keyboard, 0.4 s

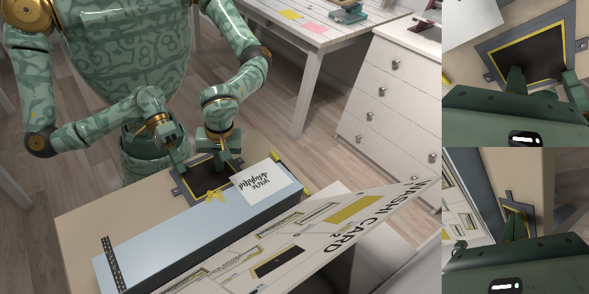R -109 591 476, 44 57 -70, -30 82 48, 0. L -6 592 488, 0 100 -1, -100 0 5, 0. Base. Camera 616, 0 73 69, 100 0 0

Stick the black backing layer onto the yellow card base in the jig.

R> x1 L> d3 f8 w3 e1
